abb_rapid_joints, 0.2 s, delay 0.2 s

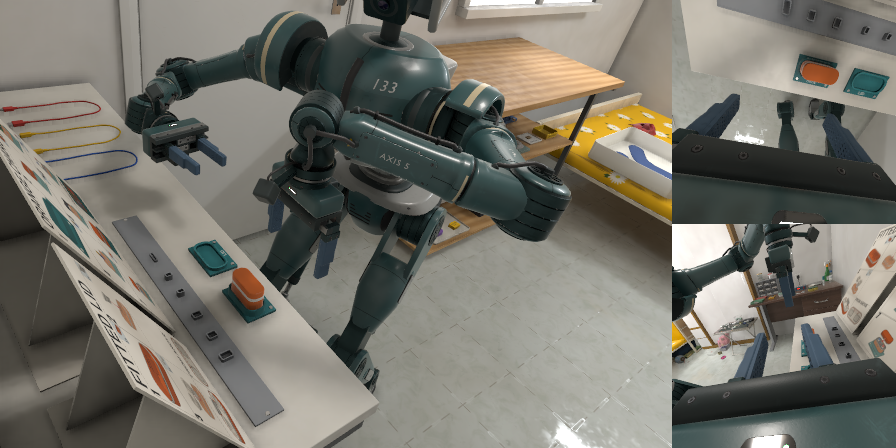R joints 20 61 -27 120 -37 43 -74, 389 -111 941, 14 99 0, 99 -14 -1, 45. L joints 101 37 -85 101 101 -100 50, 444 139 935, 0 1 -100, -27 -96 -1, 110. Torso joints 265. Base. Camera 959 471 1429, -72 -38 -58, -57 80 17
T_ROB_R: MoveAbsJ [20.4,60.6,-27.2,120.4,-37.0,42.9,-74.3], vmax, fine, tool0;
T_ROB_R: g_MoveTo 44.8;
T_ROB_L: MoveAbsJ [101.0,36.7,-85.2,101.2,100.9,-99.8,50.1], vmax, fine, tool0;
T_ROB_L: g_MoveTo 110.0;
Set_torso [264.5];
Set_base [0.0,0.0,0.0];

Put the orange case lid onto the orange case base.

Stop;
